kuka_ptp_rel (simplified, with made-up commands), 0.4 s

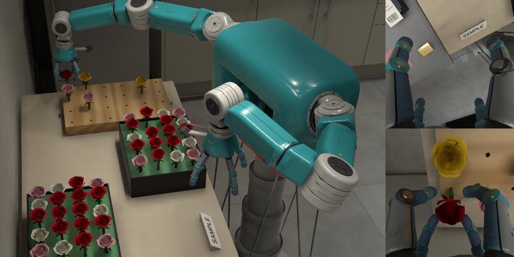R joints 51 77 -66 40 101 -75 -55, 425 -718 72, 1 -3 -100, 88 47 -1, 54, tips 0 -34 123, 34 0 123, 0 34 123, -34 0 123. L joints 86 68 -55 123 -69 101 -13, 349 227 305, -1 0 -100, 0 -100 0, 126, tips 0 73 123, 73 0 123, 0 -73 123, -73 0 123. Torso joints 512. Base. Camera 951 1118 1259, -40 -68 -61, -87 49 3

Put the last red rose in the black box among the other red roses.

R: PTP_REL {A1 -1.02, A2 -1.80, A3 0.27, A4 -2.10, A5 -0.05, A6 1.19, A7 -0.95}
R: GRIP(41.3)
R: SET_thumb({thumb_x 0.0, thumb_y 7.6, thumb_z 0.0})
R: SET_index({index_x -6.7, index_y 0.0, index_z 0.1})
R: SET_middle({middle_x 0.0, middle_y -8.5, middle_z 0.3})
R: SET_ring({ring_x 7.6, ring_y 0.0, ring_z 0.4})
